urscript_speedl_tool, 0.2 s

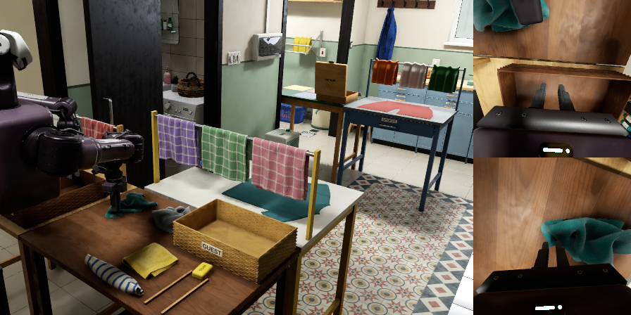R -467 794 1544, -1 100 0, 27 0 96, 14. L -655 685 1617, 0 100 0, -61 0 -79, 24. Base. Camera 839, 1 34 94, 100 -3 0

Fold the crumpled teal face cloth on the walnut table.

speedl(in_tool([-0.003, -0.005, 0.003, 0.00, 0.00, 0.61]), a=5) # right
rq_move(224) # right
speedl(in_tool([0.000, 0.000, 0.000, 0.00, 0.00, 0.00]), a=5) # left
rq_move(200) # left
set_base([0.000, 0.000, 0.00])
